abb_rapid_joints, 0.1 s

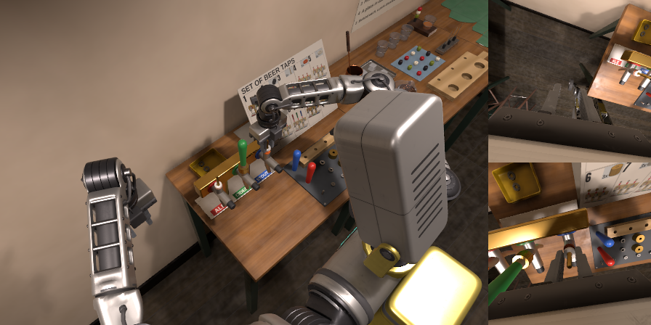R joints 98 32 -95 88 -83 90 -121, 490 -141 199, 0 -1 -100, -7 -100 1, 22. L joints 128 51 -110 84 -68 103 -149, 460 315 353, 0 0 -100, 0 -100 0, 34. Torso joints 475. Base. Camera 60 348 1052, 42 -38 -82, -70 -72 -3
T_ROB_R: MoveAbsJ [98.0,32.5,-94.5,88.0,-83.4,90.4,-120.9], vmax, fine, tool0;
T_ROB_R: g_MoveTo 21.8;
T_ROB_L: MoveAbsJ [128.1,51.3,-109.8,83.9,-68.0,103.2,-148.7], vmax, fine, tool0;
T_ROB_L: g_MoveTo 33.6;
Set_torso [474.7];
Set_base [0.0,0.0,0.0];

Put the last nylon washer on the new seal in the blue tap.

T_ROB_R: MoveAbsJ [96.7,32.6,-95.1,88.3,-84.5,88.9,-120.7], vmax, fine, tool0;
T_ROB_R: g_MoveTo 0.0;
